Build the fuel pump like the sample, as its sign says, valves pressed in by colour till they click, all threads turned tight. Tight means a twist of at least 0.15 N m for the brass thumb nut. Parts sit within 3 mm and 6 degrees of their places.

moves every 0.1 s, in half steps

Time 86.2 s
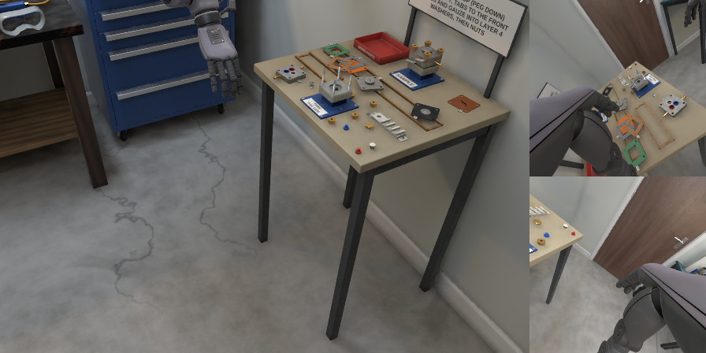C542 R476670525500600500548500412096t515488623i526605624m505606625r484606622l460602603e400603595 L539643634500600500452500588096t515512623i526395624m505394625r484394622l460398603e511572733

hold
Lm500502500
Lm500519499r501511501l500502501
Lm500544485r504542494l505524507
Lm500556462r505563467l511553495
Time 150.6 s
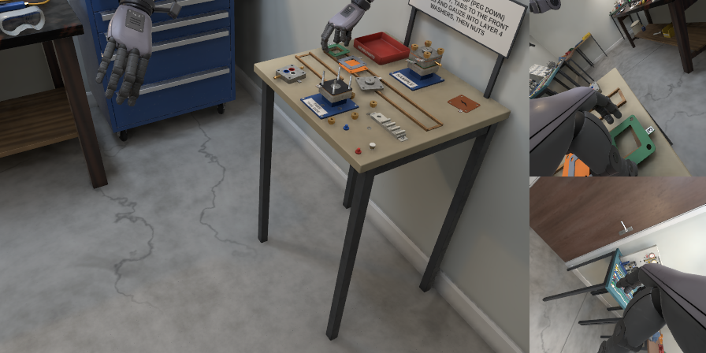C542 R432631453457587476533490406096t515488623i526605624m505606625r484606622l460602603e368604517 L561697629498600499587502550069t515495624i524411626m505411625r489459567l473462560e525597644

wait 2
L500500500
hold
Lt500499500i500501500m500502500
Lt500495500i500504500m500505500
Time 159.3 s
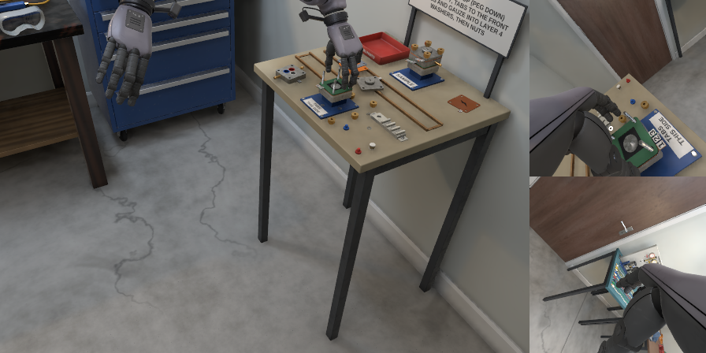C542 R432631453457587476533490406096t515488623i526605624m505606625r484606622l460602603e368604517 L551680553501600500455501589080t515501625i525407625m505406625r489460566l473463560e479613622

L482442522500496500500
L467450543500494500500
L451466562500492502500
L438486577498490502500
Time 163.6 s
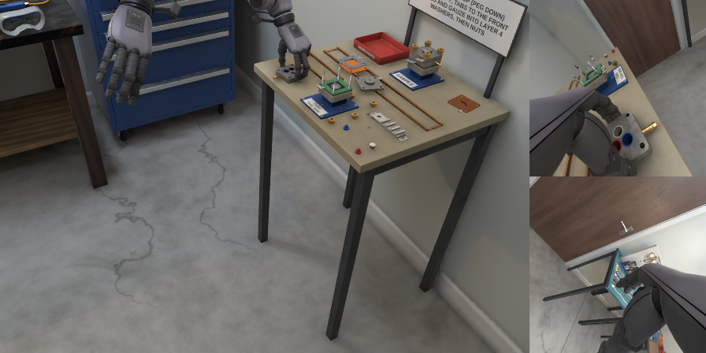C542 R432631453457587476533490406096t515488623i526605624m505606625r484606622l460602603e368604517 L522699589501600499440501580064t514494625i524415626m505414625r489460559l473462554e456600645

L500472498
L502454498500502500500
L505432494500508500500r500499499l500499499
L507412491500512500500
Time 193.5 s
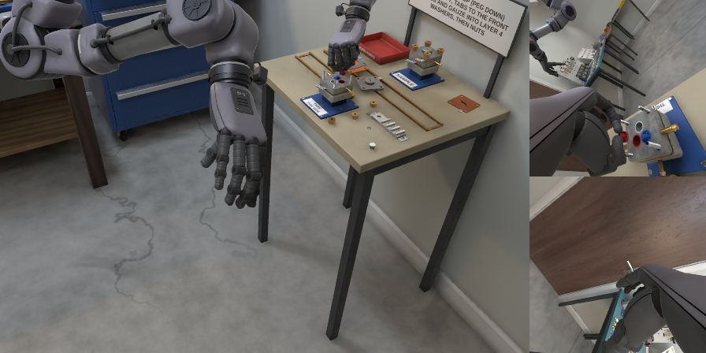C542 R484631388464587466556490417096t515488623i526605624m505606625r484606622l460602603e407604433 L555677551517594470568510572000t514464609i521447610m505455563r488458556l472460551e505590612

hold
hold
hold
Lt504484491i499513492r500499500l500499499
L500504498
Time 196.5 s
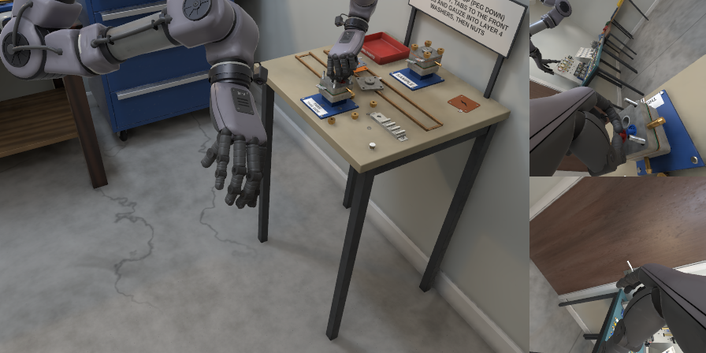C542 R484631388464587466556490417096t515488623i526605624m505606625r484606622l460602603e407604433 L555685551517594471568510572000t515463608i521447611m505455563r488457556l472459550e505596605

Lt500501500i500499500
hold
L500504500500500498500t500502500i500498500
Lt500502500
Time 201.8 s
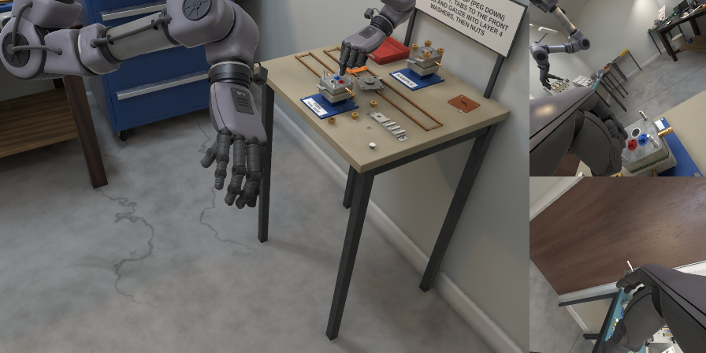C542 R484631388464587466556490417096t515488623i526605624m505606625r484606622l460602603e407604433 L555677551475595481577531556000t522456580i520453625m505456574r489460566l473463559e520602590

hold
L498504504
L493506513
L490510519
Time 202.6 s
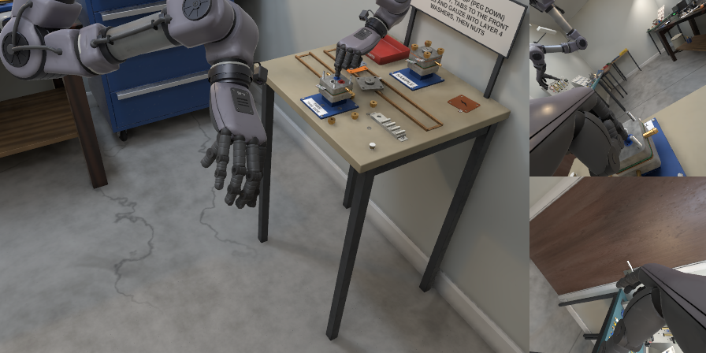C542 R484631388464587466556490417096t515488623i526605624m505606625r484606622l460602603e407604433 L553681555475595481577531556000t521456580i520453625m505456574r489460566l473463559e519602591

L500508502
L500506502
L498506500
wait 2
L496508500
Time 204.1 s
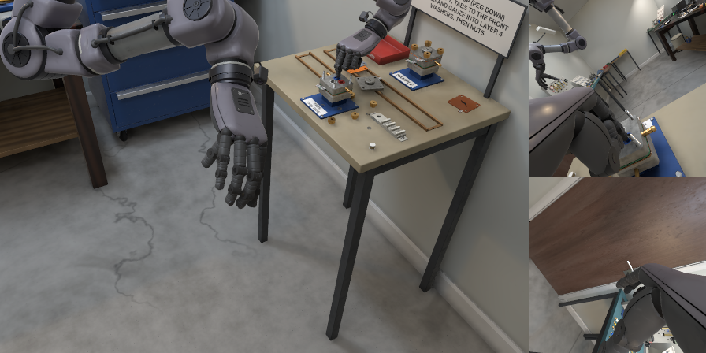C542 R485631388464587466556490417096t515488623i526605624m505606625r484606622l460602603e407604433 L553682556475595481577531556000t521456580i520455624m505456574r489460566l473463559e519602590

L494516499
L494518499i500496501
L492520499
L492520499
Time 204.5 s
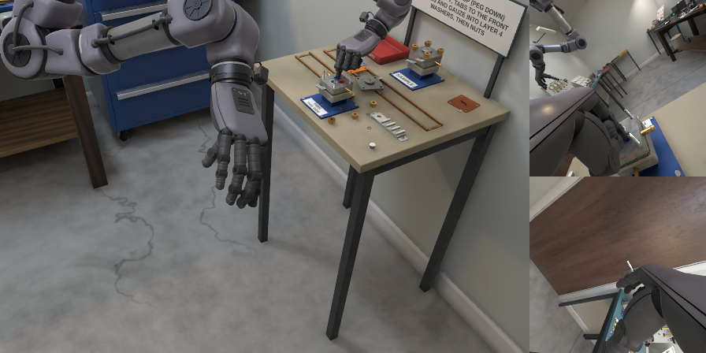C542 R485631388464587466556490417096t515488623i526605624m505606625r484606622l460602603e407603433 L553682556475595481577531556000t521456580i520455624m505456574r489460566l473463559e520602590

hold
hold
Li500495502
hold
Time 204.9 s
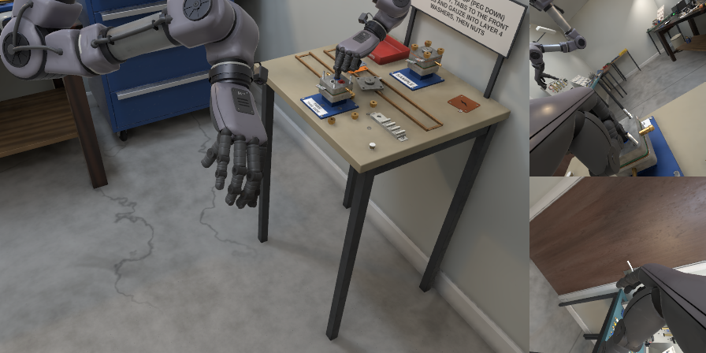C542 R485631388464587466556490417096t515488623i526605624m505606625r484606622l460602603e407604433 L553683556475595481577531556000t521456580i520454624m505456574r489460566l473463559e520603589

L496504498i500495502
L498496496500500500500
L503486488i500497501
L510480481
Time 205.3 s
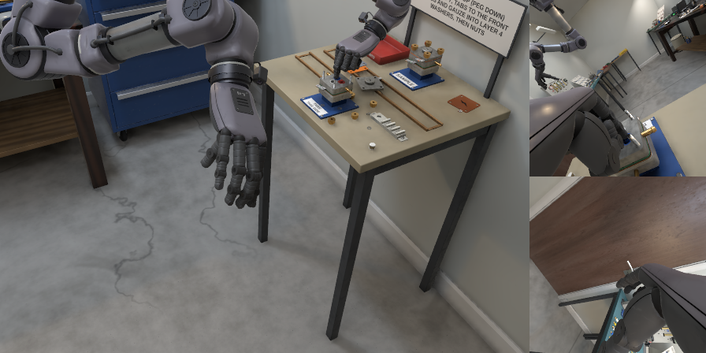C542 R484631388464587466556490417096t515488623i526605624m505606625r484606622l460602603e407604433 L553682555475595482577531556000t521456580i521451625m505456574r489460566l473463559e519603590

L514484477i500501500
L512494477i500503499
L507498483
hold
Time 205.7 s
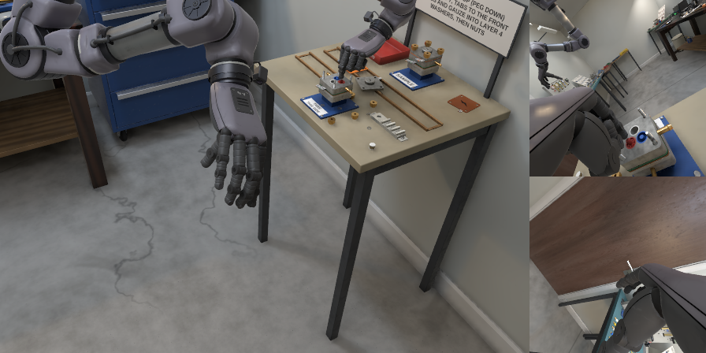C542 R484631388464587466556490417096t515488623i526605624m505606625r484606622l460602603e407604433 L555679550475595482577531556000t521456580i520452625m505456574r489460566l473463559e521603588

hold
hold
L500502498
hold
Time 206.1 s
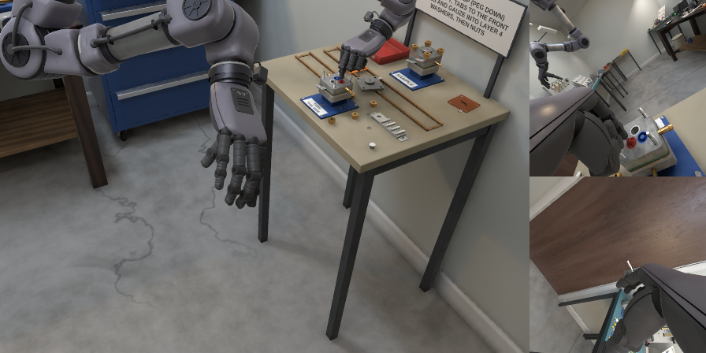C542 R484631388464587466556490417096t515488623i526605624m505606625r484606622l460602603e407604433 L555680550475595482577531556000t521456580i520453625m505456574r489460566l473463559e521603588

L500502500
L500508500
L500510502
L502510502
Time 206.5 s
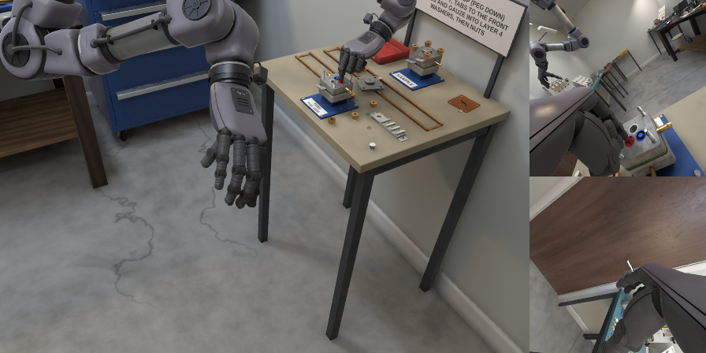C542 R484631388464587466556490417096t515488623i526605624m505606625r484606622l460602603e407604433 L555681550475595481577531556000t521456580i520453625m505456574r489460566l473463559e521604587

L502506504
L502506506
hold
L500506504i500502499
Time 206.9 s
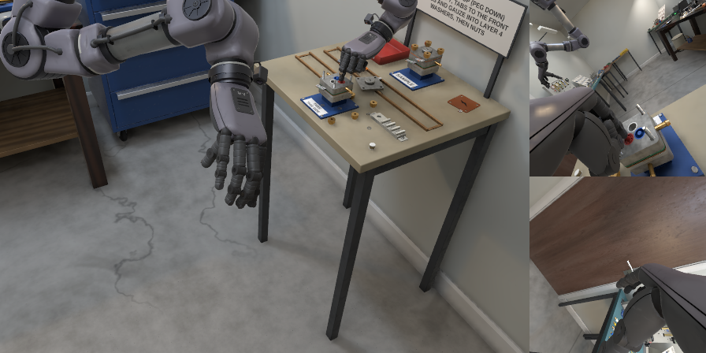C542 R484631388464587466556490417096t515488623i526605624m505606625r484606622l460602603e407603433 L556681551475595481577531556000t521456580i521451625m505456574r489460566l473463559e522603586

Li500503499
hold
Li500502499
Li500505498
L496508504
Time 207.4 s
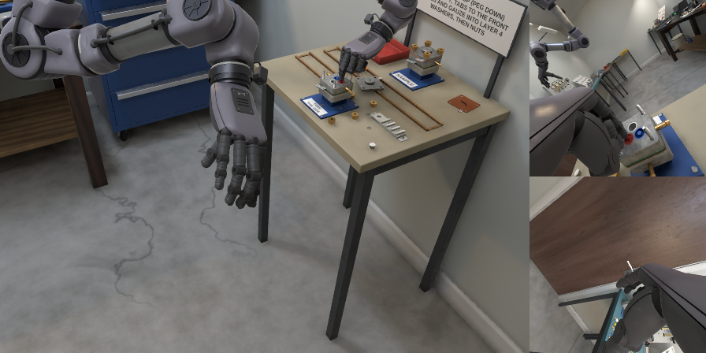C542 R484631388464587466556490417096t515488623i526605624m505606625r484606622l460602603e407604433 L556681551475595481577531556000t521456580i521450625m505456574r489460566l473463559e522604586

L496510504i500506498
L496512504
hold
L497512506
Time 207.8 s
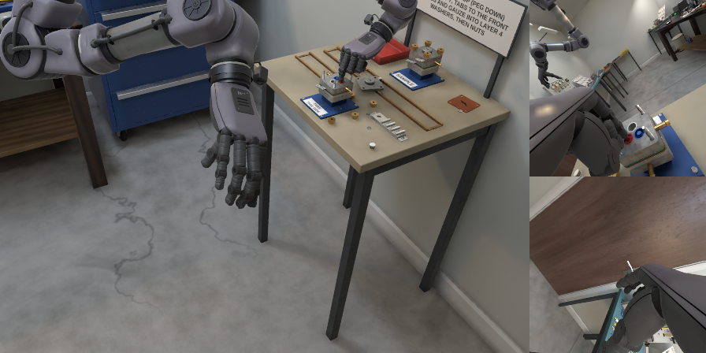C542 R485631388464587466556490417096t515488623i526605624m505606625r484606622l460602603e407603433 L556682551475595481577532556000t521456580i521451625m505456574r489460566l473463559e522604586

Li499507497
hold
L496512504
hold
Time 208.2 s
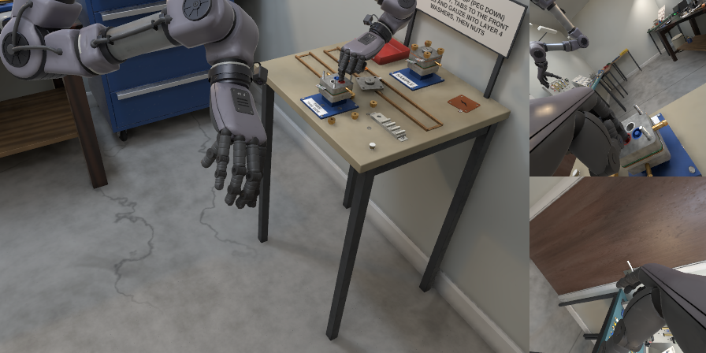C542 R484631388464587466556490417096t515488623i526605624m505606625r484606622l460602603e407604433 L555682551475595481577531556000t521456580i520454624m505456574r489460566l473463559e522604586

hold
Li500503499
L500506502
L500508502
L498510500i500504498
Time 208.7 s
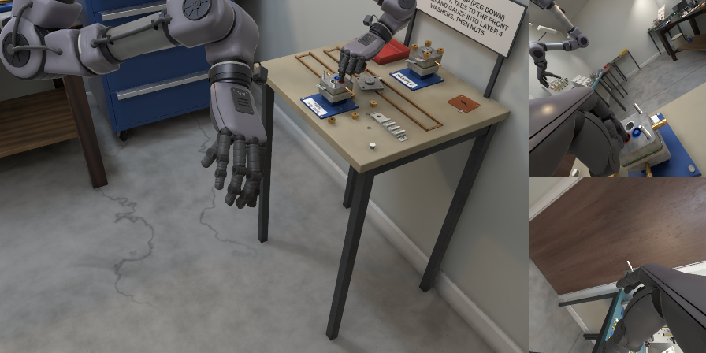C542 R484631388464587466556490417096t515488623i526605624m505606625r484606622l460602603e407604433 L555683551475595481577531556000t521456580i520454624m505456574r489460566l473463559e522604585

L498512498
L498514498
Li500502499
hold
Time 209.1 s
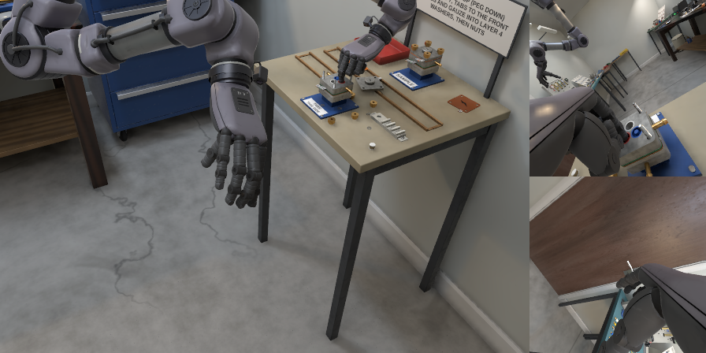C542 R485631388464587466556490417096t515488623i526605624m505606625r484606622l460602603e407603433 L555683551475595481577531556000t521456580i520454624m505456574r489460566l473463559e522604585

hold
L498504500504500496500
L498492500507500491500i500503499
L496476498516500479500i500504498
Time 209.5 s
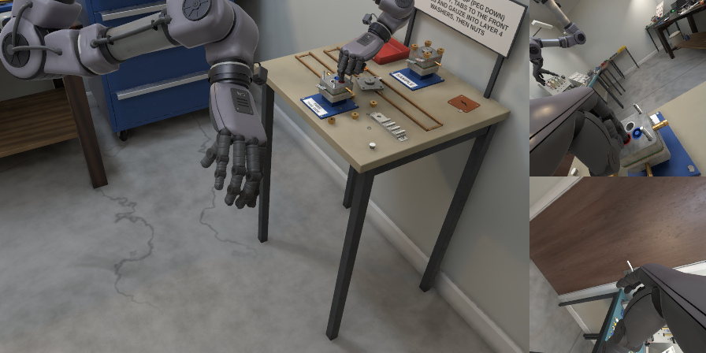C542 R484631388464587466556490417096t515488623i526605624m505606625r484606622l460602603e407604433 L555682551477596484577528557000t521456580i520454624m505456574r489460566l473463559e520604586

L494462497523500466500i500506498
L492462497521500466500i500500501
L494474497516500477500i500496502
L500486498509500487500
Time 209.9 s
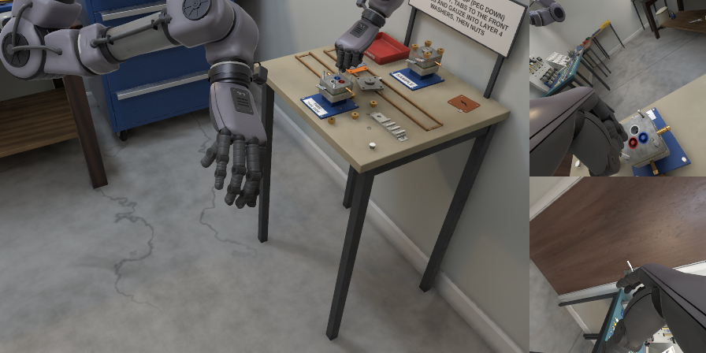C542 R484631388464587466556490417096t515488623i526605624m505606625r484606622l460602603e407604433 L555675551500600500581500559000t521456580i520455624m505456574r489460566l473463559e509602594

L500496498
hold
L500500500i500498501
hold
hold
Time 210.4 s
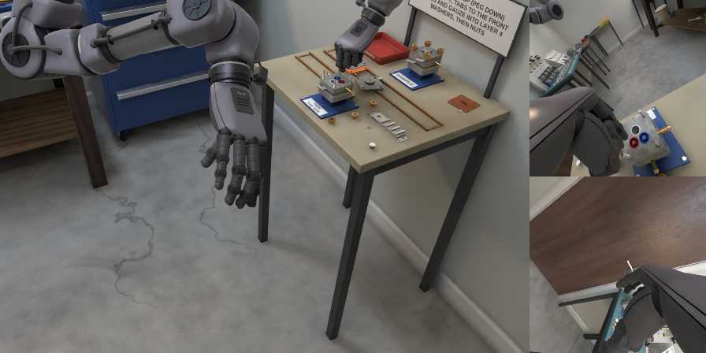C542 R484631388464587466556490417096t515488623i526605624m505606625r484606622l460602603e407604433 L555675551500600500581500559000t521456580i520453624m505456574r489460566l473463559e508602595

Lt499500502i500497501
Lt499501515i502483504
Lt497517537i503468505
Lt495545541i505451500
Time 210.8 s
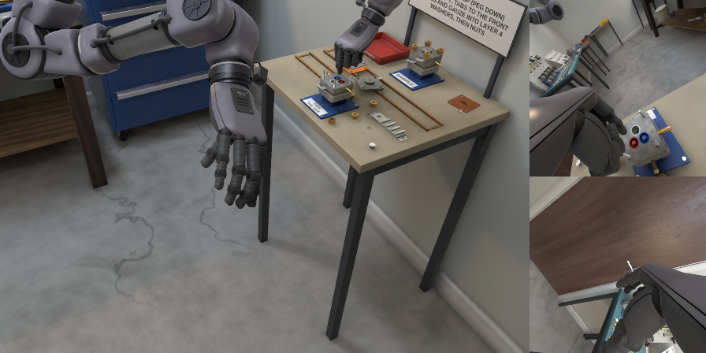C542 R484631388464587466556490417096t515488623i526605624m505606625r484606622l460602603e407604433 L555675551500600500581500559000t520457596i522437628m505456574r489460566l473463559e508602595

Lt495552528
Li503473495
Lt499519498
Lt500507498
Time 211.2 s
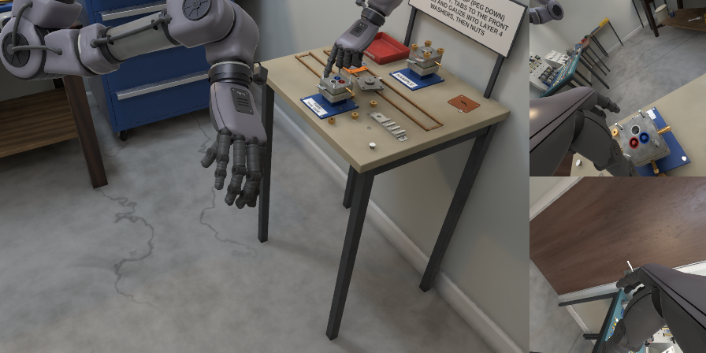C542 R484631388464587466556490417096t515488623i526605624m505606625r484606622l460602603e407604433 L555675551500600500581500559067t515509624i526397625m505456574r489460566l473463559e508602595

hold
hold
hold
L503504490t500496501i499506501
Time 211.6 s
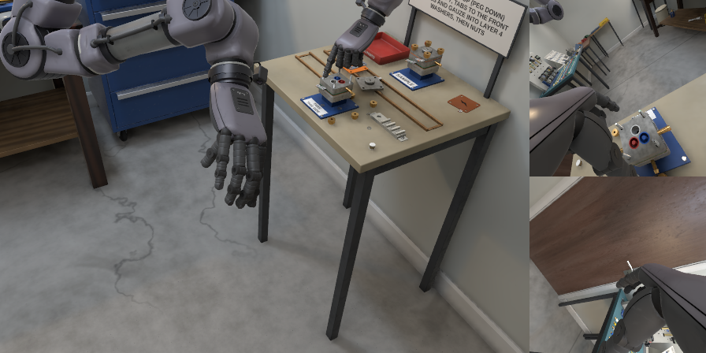C542 R484631388464587466556490417096t515488623i526605624m505606625r484606622l460602603e407604433 L555675551500600500581500559072t515512623i526395625m505456574r489460566l473463559e508602595

L508508473500498500500t500492501i499510501
L518516448502496502500t500490501i499512501
L524522428502494502500t500489500i499511498
L531526409502492502500t500490497i499511493
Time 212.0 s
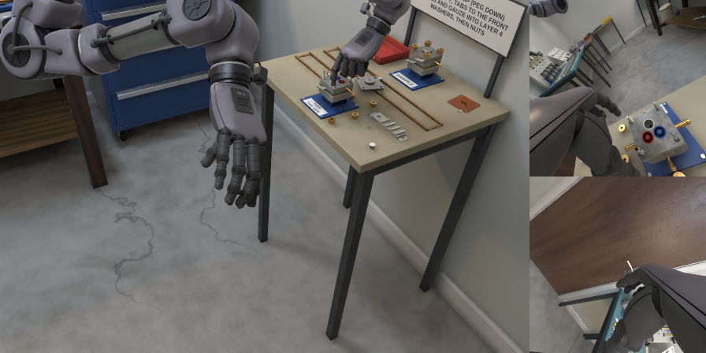C542 R484631388464587466556490417096t515488623i526605624m505606625r484606622l460602603e407604433 L558678541499600501579500561054t515502624i525409626m505456574r489460566l473463559e510608583

L532528403504492504500t500489492i499510489
L534528401504492504500t500489487i499510486
L534528399502492502500t500489486i499509490
L534528401502492502500t500490491i499510495
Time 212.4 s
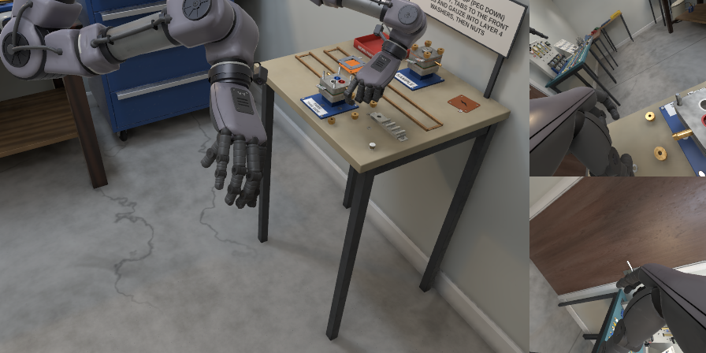C542 R484631388464587465556490417096t515488623i526605624m505606625r484606622l460602603e407604434 L565684521496600503575501566032t516487612i524423611m505456574r489460566l473463559e517611559

L534528401502492502500t500490496i499510499
L533524409502492500500t500490499
L527522419502492500500t500495500i500505500
L519516442502494502500i500504500
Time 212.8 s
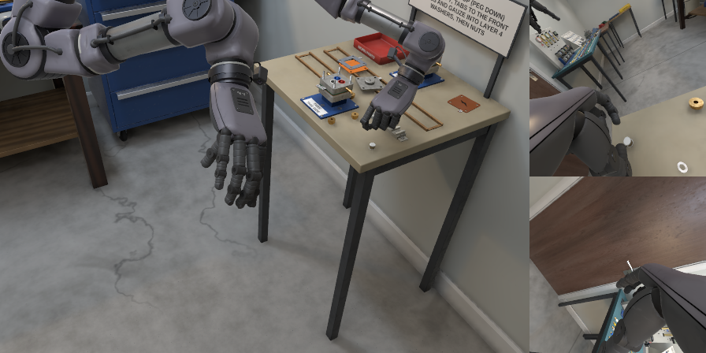C542 R484631388464587465556490417096t515488623i526605624m505606625r484606622l460602603e407604434 L572690501494600504571501570016t516476608i523433610m505456574r489460566l473463559e528607539

L511510465
L505506486t500499500
Lt500497500
Lt500496500
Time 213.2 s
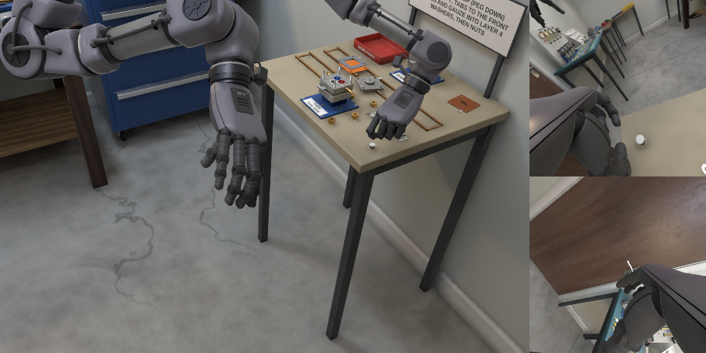C542 R484631388464587466556490417096t515488623i526605624m505606625r484606622l460602603e407604433 L574691497494600505571501571014t516475609i522436610m505456574r489460566l473463559e532604534

Lt500498499i500503499
L500500500t500500499i500500499
Lt500499500i500499500
hold
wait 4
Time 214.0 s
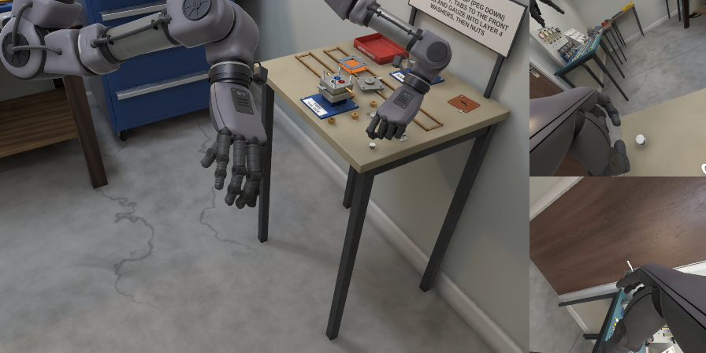C542 R484631388464587466556490417096t515488623i526605624m505606625r484606622l460602603e407604433 L574691497494600505571501571011t516472608i523435610m505456574r489460566l473463559e532605534

L495512506
L489526511
L485538515
L487544515
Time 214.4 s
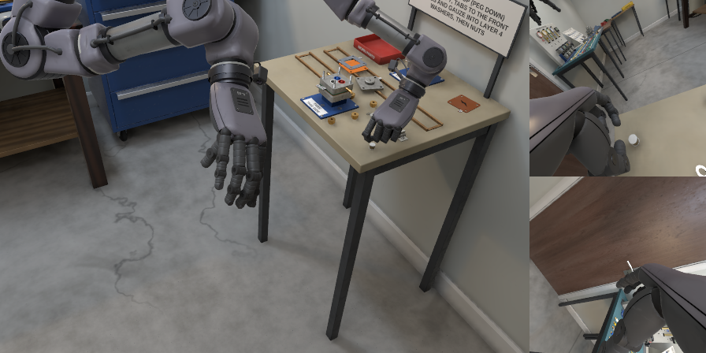C542 R484631388464587466556490417096t515488623i526605624m505606625r484606622l460602603e407604433 L572696499494600505570501571011t516472608i523435610m505456574r489460566l473463559e533604534

L493538511
L496526504
hold
hold
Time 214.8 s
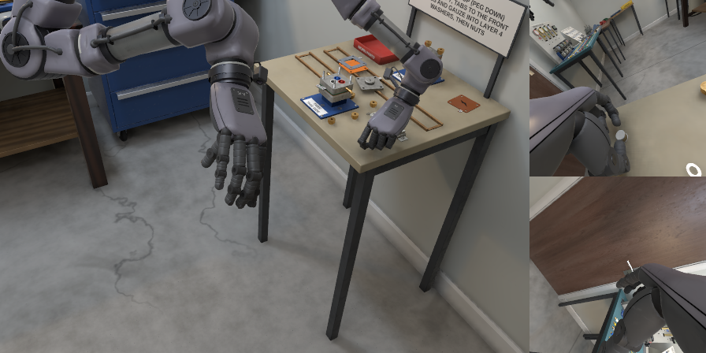C542 R484631388464587466556490417096t515488623i526605624m505606625r484606622l460602603e407604433 L571702500494600505570501571011t516472608i523435610m505456574r489460566l473463559e537602532

hold
hold
Lt500499500i500502500
Lt500495500i500505500
hold
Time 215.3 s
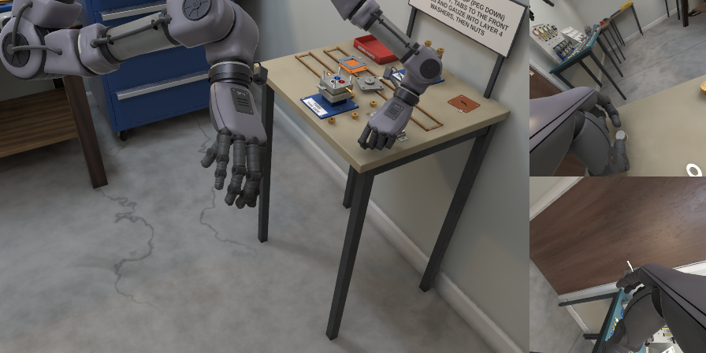C542 R484631388464587466556490417096t515488623i526605624m505606625r484606622l460602603e407604433 L571702500494600505571501571007t516469609i522438610m505456574r489460566l473463559e537602532

Li500505500
Lt500498500i500505500
Lt500498500i500505500
Lt500498500i500505500
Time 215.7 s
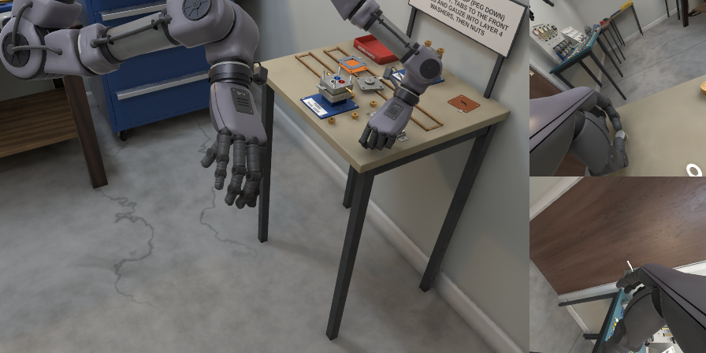C542 R484631388464587466556490417096t515488623i526605624m505606625r484606622l460602603e407604433 L571702500494600505571501571003t516467609i522443610m505456574r489460566l473463559e537602532

Lt500500499i500502499
Lt501496497i500504496m500500497r500500498l500499498
L500502500t501492495i499507494r500500497l500500497
Lm500500497
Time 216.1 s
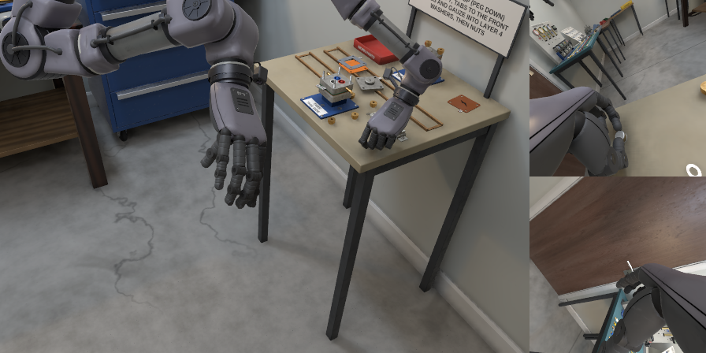C542 R484631388464587466556490417096t515488623i526605624m505606625r484606622l460602603e407604433 L570702500494600505570501571003t515468608i522443609m505456572r489460564l473462558e537602532

Lt501491496i499508496m500500497r500500497l500500498
Lm500500497r500500497l500500498
Lm500500497l500500498
Lm500500497r500500497l500500498
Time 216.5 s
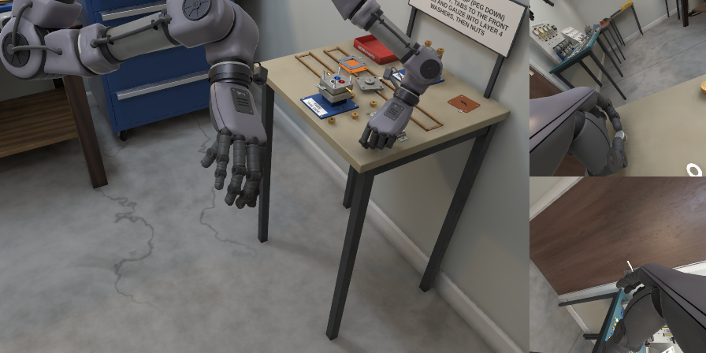C542 R484631388464587466556490417096t515488623i526605624m505606625r484606622l460602603e407604433 L571702500494600505570501571002t515467608i522443610m505456568r489460561l473462555e537601532

L500498500
L502490500m500500497r500499497l500499498
L500478500
L498456502t502492497m500500497r500499498l500499498
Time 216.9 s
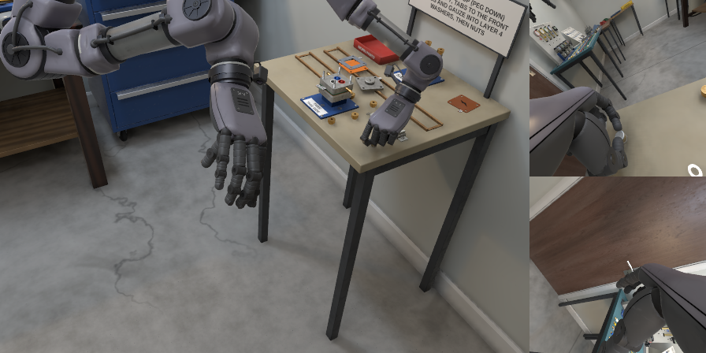C542 R484631388464587466556490417096t515488623i526605624m505606625r484606622l460602603e407604433 L571698500494600505571501571002t515467608i522443610m505456565r488459558l473462553e534603534

L497434506
L495414514500502500500
L492402523500504500500m500499499r500499499l500499499
L483410540500506500500
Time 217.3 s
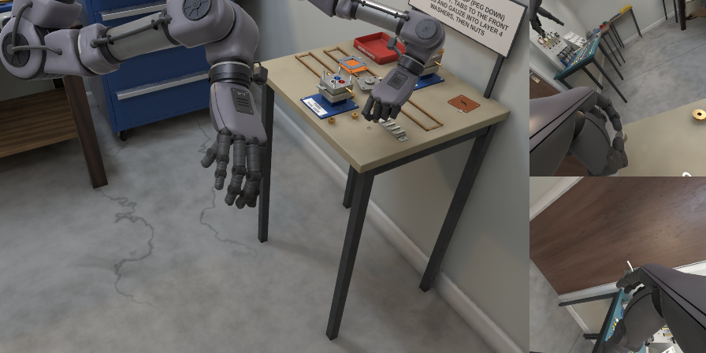C542 R484631388464587466556490417096t515488623i526605624m505606625r484606622l460602603e407603433 L569680503495600504572501570003t515467608i522443610m505456563r488458556l472461551e522610543

L477428556500508502500
L468456577502510502500
L463480591500512502500
L456492604500516502500
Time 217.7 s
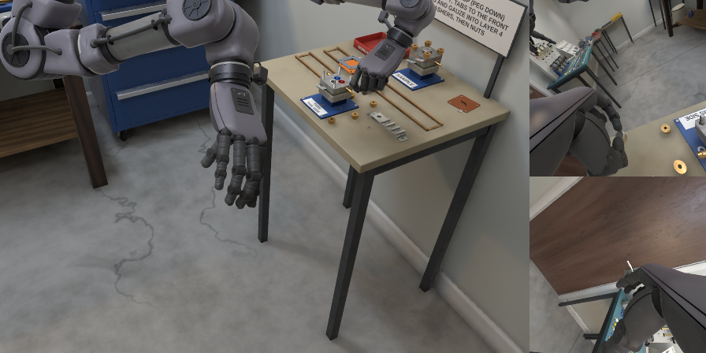C542 R484631388464587466556490417096t515488623i526605624m505606625r484606622l460602603e407603433 L562671520495600505577500564003t515467608i522443610m505455563r488458556l472460551e514612558

L457498610500516502500
L455504610500516502500
L458510604500514502500
L463524589500512500500
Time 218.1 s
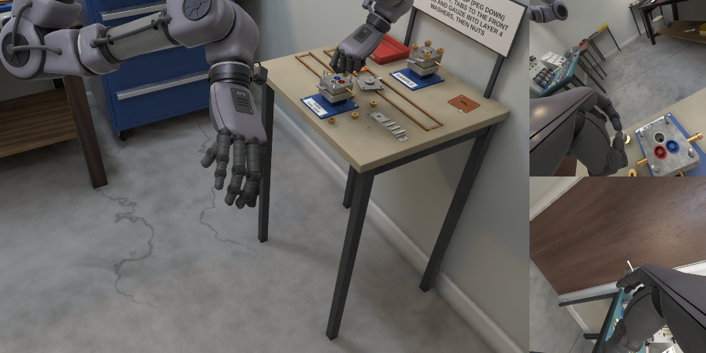C542 R484631388464587466556490417096t515488623i526605624m505606625r484606622l460602603e407603433 L553673542495600506584501555003t515467608i522443610m505455563r488458556l472460551e508609580

L470538573500510500500
L480542548500508502500
L490532523
L497518508
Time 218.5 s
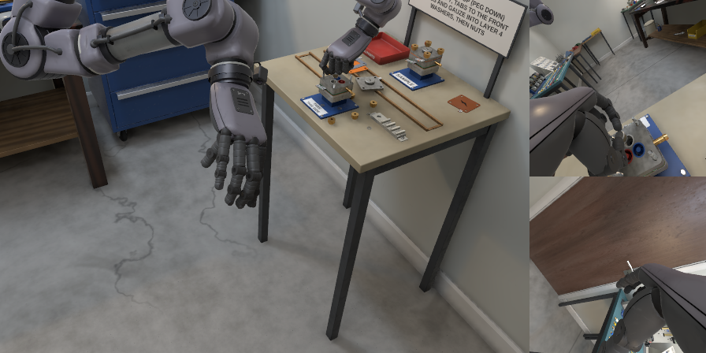C542 R484631388464587466556490417096t515488623i526605624m505606625r484606622l460602603e407604433 L549680551495600506586501551003t515467608i522443610m505455563r488458556l472460551e505607586

hold
hold
hold
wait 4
L500508498502502498500
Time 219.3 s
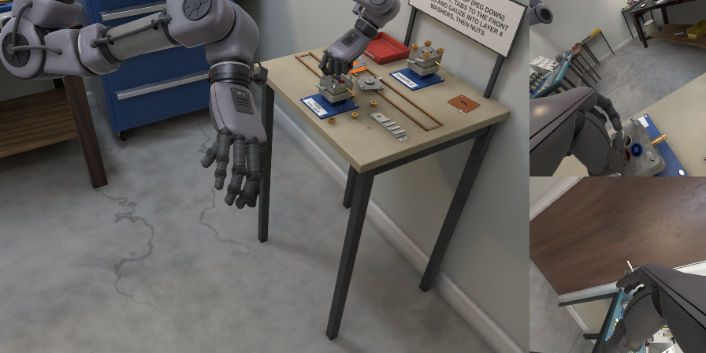C542 R484631388464587466556490417096t515488623i526605624m505606625r484606622l460602603e407604433 L549681551495600506586501551003t515467608i522443610m505455563r488458556l472460551e505607586

L498514498
L498514498502500500500
hold
L502502500
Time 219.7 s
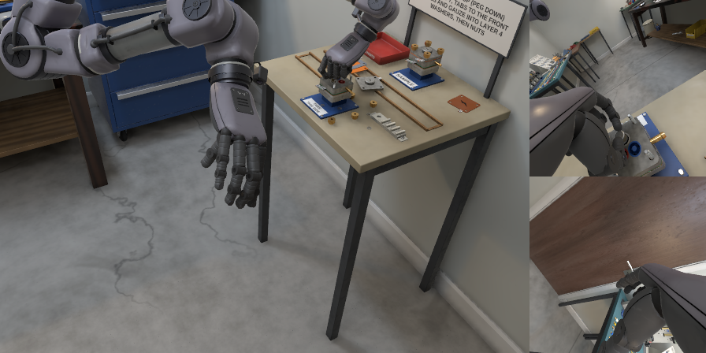C542 R484631388464587466556490417096t515488623i526605624m505606625r484606622l460602603e407604433 L549683551496600507586500551003t515467608i522443610m505455563r488458556l472460551e505608584

L502502500
L500502502i499509495r500499500l500499500
hold
hold
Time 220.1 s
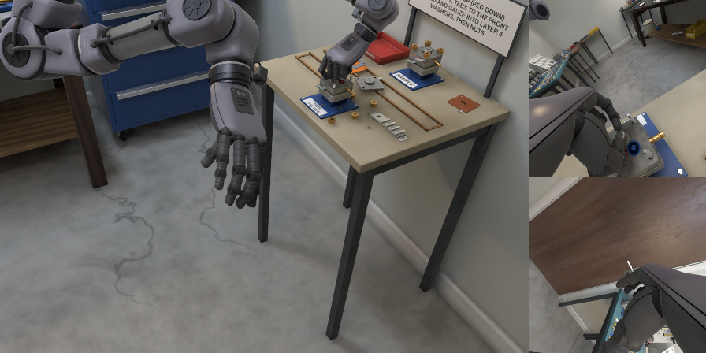C542 R484631388464587466556490417096t515488623i526605624m505606625r484606622l460602603e407604433 L549683551496600507586500551003t515467608i522443610m505455563r488457556l472460551e505608584

L498502498
hold
L500502498
L502502500
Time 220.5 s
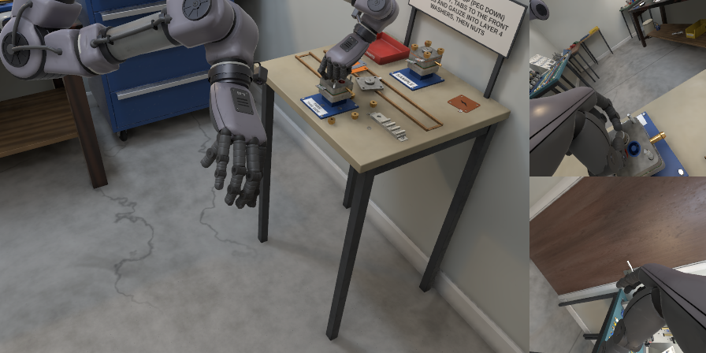C542 R484631388464587466556490417096t515488623i526605624m505606625r484606622l460602603e407604433 L549684551496600507586500551003t515467608i522443610m505455563r488457556l472459551e504608584

hold
L500502500
hold
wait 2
L500504500
